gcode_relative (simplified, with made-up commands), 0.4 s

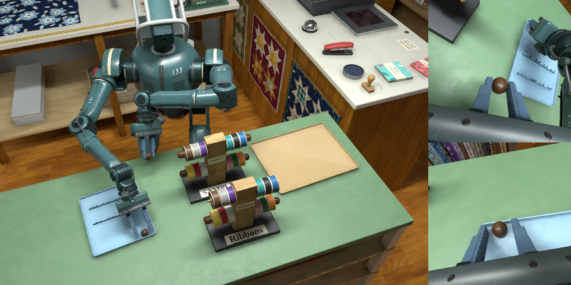R 717 -24 29, 67 37 -64, 48 -87 0, 39. L 445 -32 115, 60 5 -80, 52 -79 34, 25. Base. Camera 1420 241 1219, -69 -2 -73, -2 100 -1

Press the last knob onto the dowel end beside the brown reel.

T1 G91 G1 X-0.4 Y0.2 Z-9.2
T2 G91 G1 X0.0 Y0.0 Z0.0 A0.0 B0.0 C0.0 S14.6
